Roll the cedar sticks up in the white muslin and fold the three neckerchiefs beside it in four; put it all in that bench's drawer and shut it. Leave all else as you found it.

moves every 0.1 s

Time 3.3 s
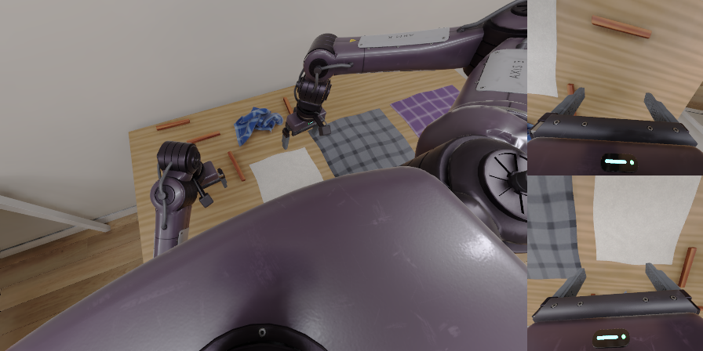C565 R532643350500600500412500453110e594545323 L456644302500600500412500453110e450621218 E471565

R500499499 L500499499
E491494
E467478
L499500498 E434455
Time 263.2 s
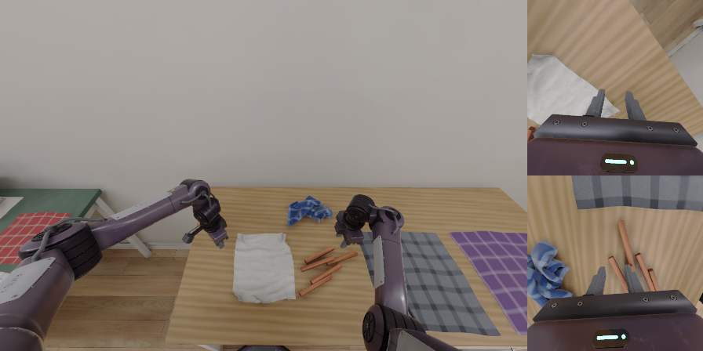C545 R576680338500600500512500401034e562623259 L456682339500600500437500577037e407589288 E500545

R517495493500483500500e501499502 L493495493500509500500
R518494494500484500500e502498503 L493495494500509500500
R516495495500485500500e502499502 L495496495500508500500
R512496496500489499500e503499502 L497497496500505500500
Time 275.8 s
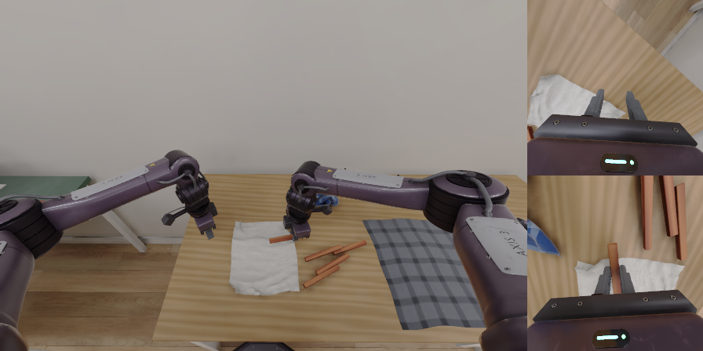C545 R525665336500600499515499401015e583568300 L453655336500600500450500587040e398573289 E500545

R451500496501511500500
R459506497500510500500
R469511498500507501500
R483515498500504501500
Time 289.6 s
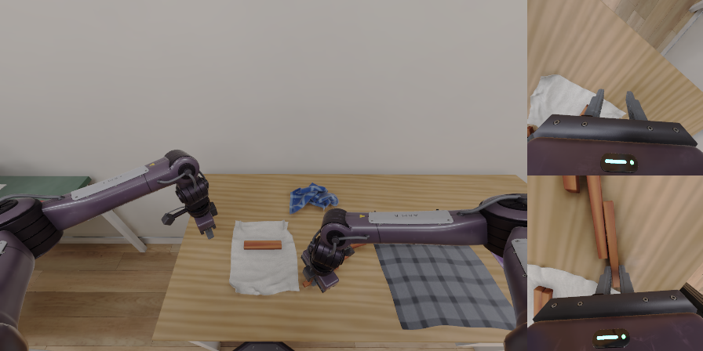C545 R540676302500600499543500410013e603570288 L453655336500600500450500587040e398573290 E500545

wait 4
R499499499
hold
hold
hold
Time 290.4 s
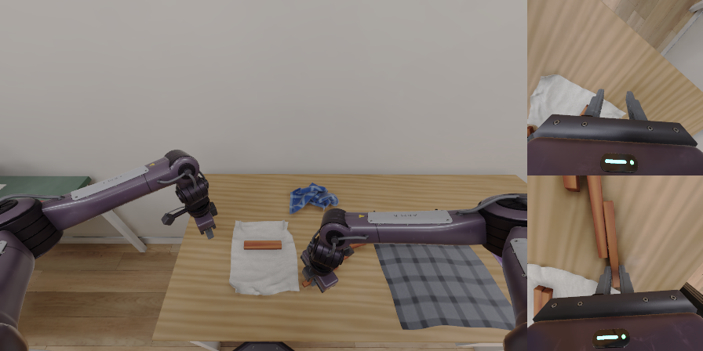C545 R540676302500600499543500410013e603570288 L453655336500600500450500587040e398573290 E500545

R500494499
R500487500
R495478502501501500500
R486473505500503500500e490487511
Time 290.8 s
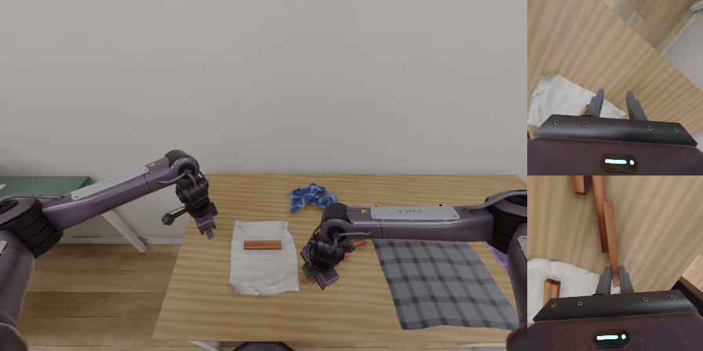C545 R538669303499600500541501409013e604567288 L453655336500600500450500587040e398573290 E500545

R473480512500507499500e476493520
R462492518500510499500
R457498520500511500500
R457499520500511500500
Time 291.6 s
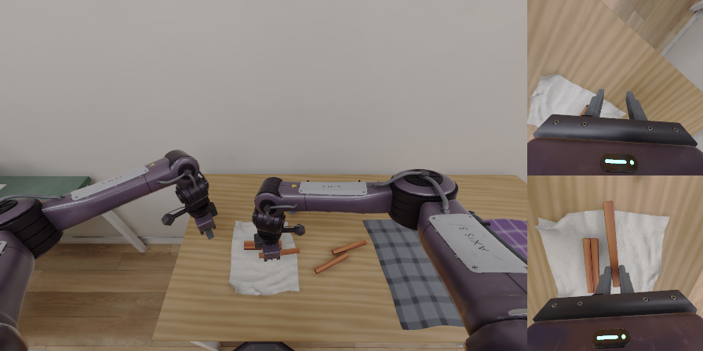C545 R502665321501600499510499401013e571571304 L453655336500600500450500587040e398573290 E500545

R461502518500510501500e458502505
R467505516501509501500
R480510509501505500500
R493514504501502500500
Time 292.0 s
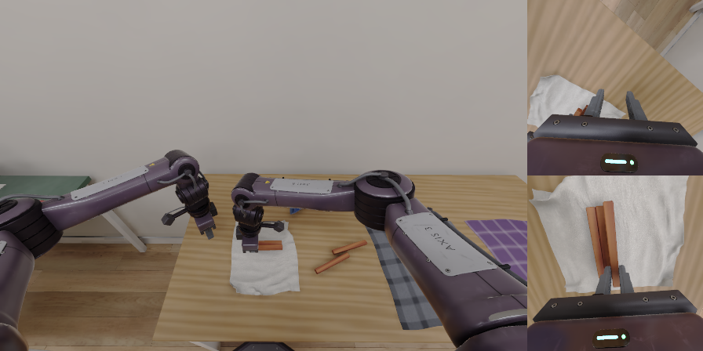C545 R490669327500600499500499400013e556572305 L453655336500600500450500587040e399573289 E500545

R500514500
R502511499500500501511
R501506499
hold
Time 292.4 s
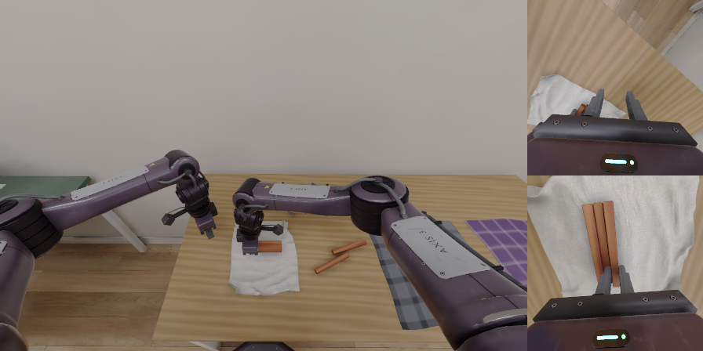C545 R490673327500600499499499400013e554575304 L453655336500600500450500587040e398573290 E500545

hold
hold
hold
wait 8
R502499499
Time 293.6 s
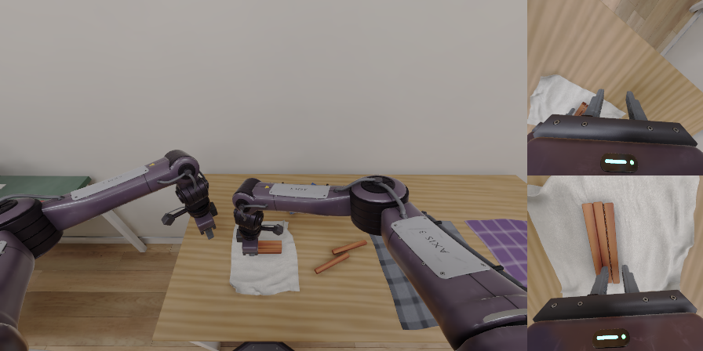C545 R490673327500600500500500400024e554575304 L453655336500600500450500587040e399573290 E500545

hold
hold
hold
R501493499
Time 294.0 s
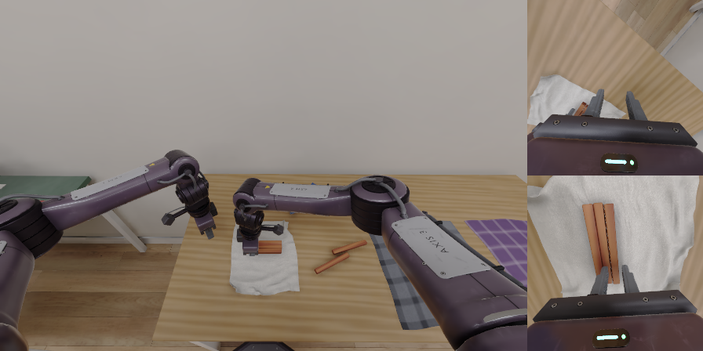C545 R490673327500600500500500400024e555575304 L453655336500600500450500587040e399573290 E500545

R503486498
R511480497501498500500
R522478496501496500500
R535485495500494500500
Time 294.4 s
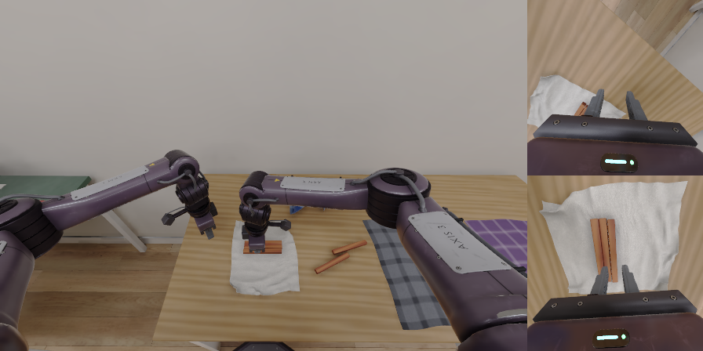C545 R497664326500600501504501400024e562571305 L453655336500600500450500587040e399573290 E500545

R545494493499492500500
R549499492499491500500e541492494
R549500492500491500500
R548500492500491500500
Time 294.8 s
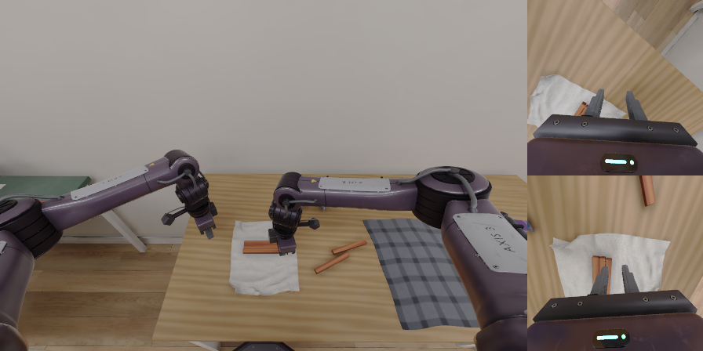C545 R518664323500600500518500402024e580567302 L453655336500600500450500587040e398573289 E500545

R548500492500491500503
R549500492500491499500
R549499493500491500500
R548499493500492500500e534491478
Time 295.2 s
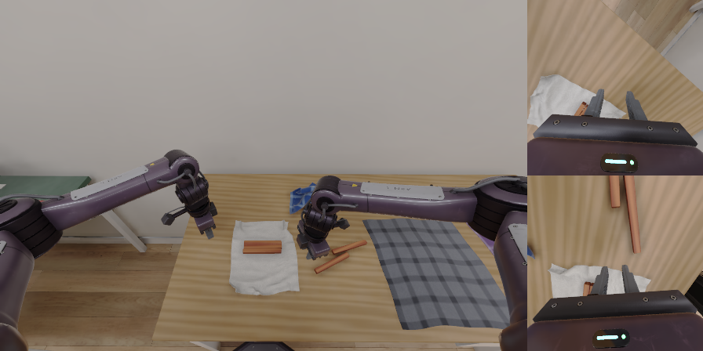C545 R540664320500600500531500405024e599564293 L453655336500600500450500587040e398573290 E500545

R548500492500492500500e531489477
R545500493500492500500
R540499494500493500500
R529499495500494500500
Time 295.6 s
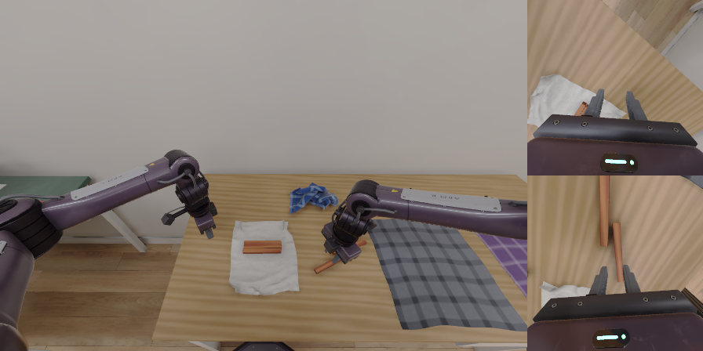C545 R558664317499600500542500409027e612560282 L453655336500600500450500587040e398573290 E500545

R517499497
R507500498500499499500
hold
hold
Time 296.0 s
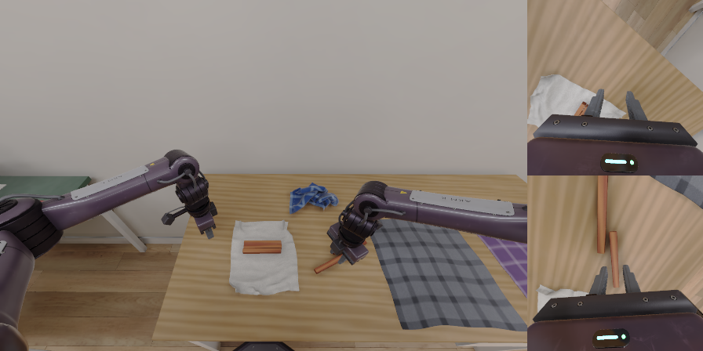C545 R561664317500600500544500410027e615560279 L453655336500600500450500587040e398573290 E500545

R500499499
R500500499
R500505499
R499511500500501500500
R499517501
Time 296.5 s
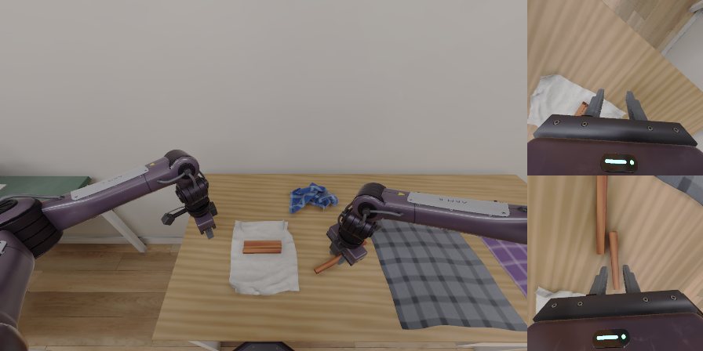C545 R561667317500600500543500410027e614561279 L453655336500600500450500587040e398573290 E500545

R499520501500502500500
R499518500
R499514500500501500500
R499507499
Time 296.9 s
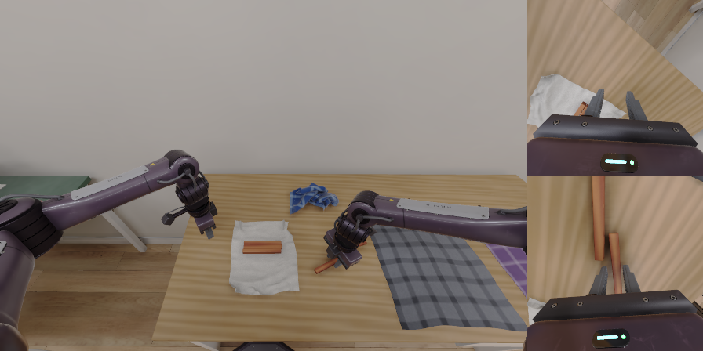C545 R561675318500600500541500409027e612565281 L453655336500600500450500587040e398573290 E500545

hold
hold
R500499499500500500495
hold
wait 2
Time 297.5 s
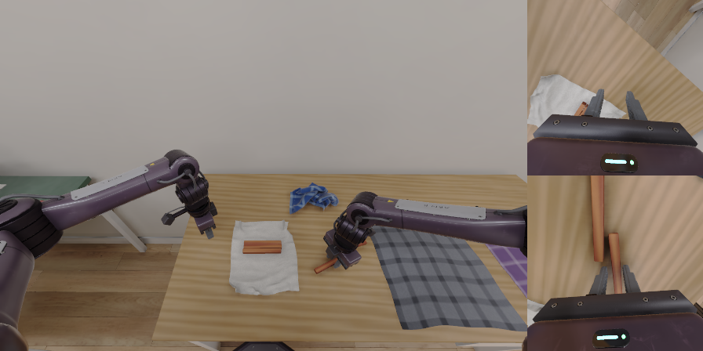C545 R561675318500600500541499409027e611565281 L453655336500600500450500587040e398573290 E500545

hold
R500499499501500500495
hold
R500500499500500500495
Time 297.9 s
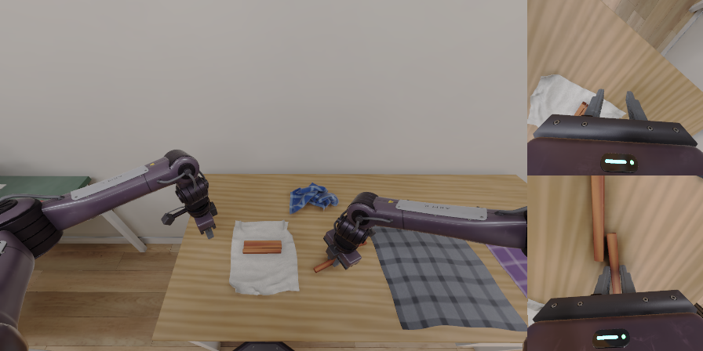C545 R561675318500600500541500409017e612565281 L453655336500600500450500587040e398573290 E500545

hold
hold
hold
R500500499500500500495
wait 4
R500493499
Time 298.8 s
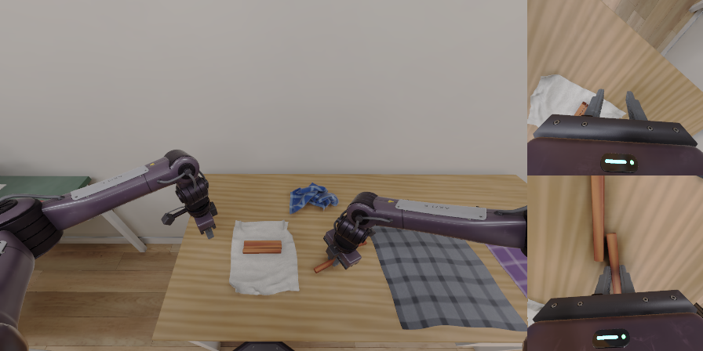C545 R561675318500600500541500409015e612565281 L453655336500600500450500587040e398573290 E500545

R502487500500501500500
R514485506500503500500
R527487511500504500500e508488493
R537492515500506500500e508490492
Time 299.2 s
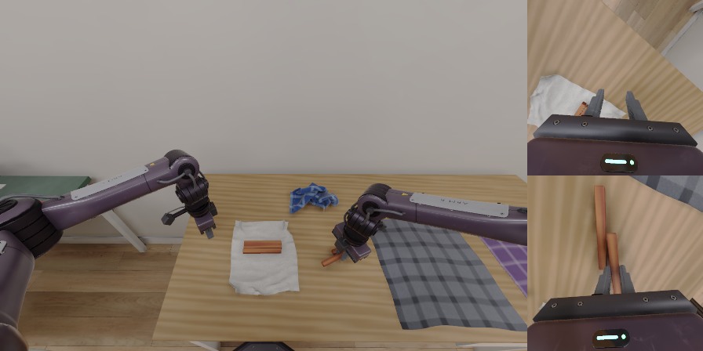C545 R567670320500600500538500407015e615561278 L453655336500600500450500587040e398573290 E500545

R540498518500507500500
R532504514500505500500
R520508509500503500500
R509510505
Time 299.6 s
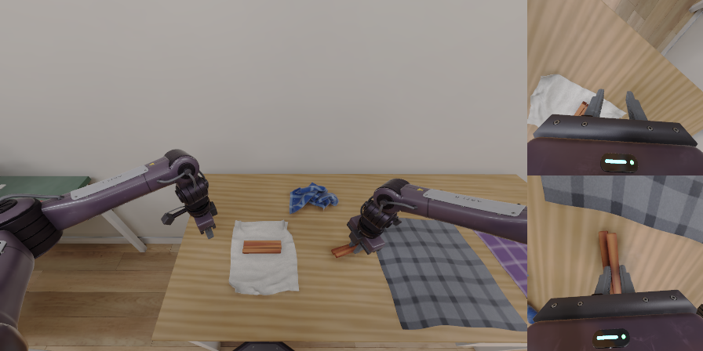C545 R581672327500600499530500405016e616561276 L453655336500600500450500587040e398573290 E500545

R501510502501501500510
R499507500501500500508
hold
hold
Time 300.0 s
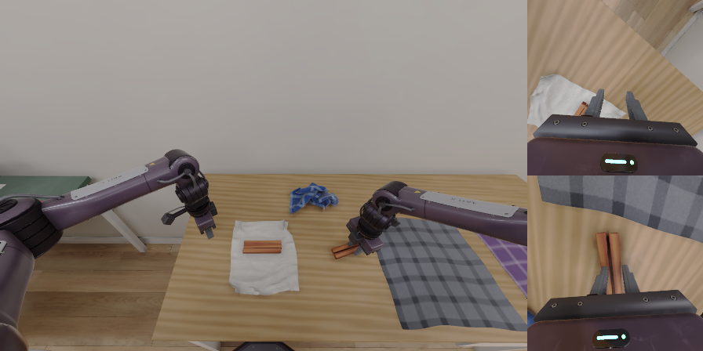C545 R581674328499600500530500405025e616562276 L453655336500600500450500587040e398573290 E500545

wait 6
R499499499
hold
hold
R499499499
hold
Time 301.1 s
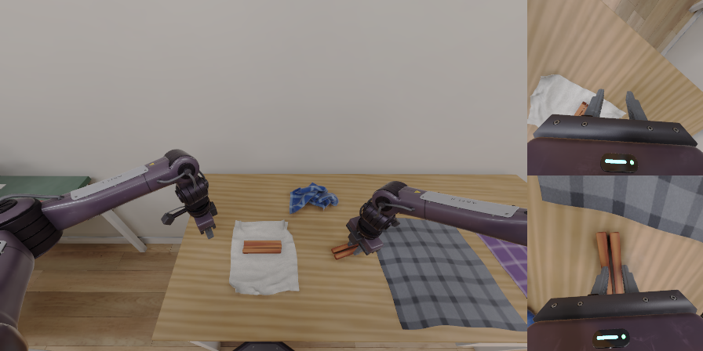C545 R581674328500600500530500405024e616562276 L453655336500600500450500587040e398573290 E500545

R499499500500500499511
R499499501
R498499503500500500522
R498499504
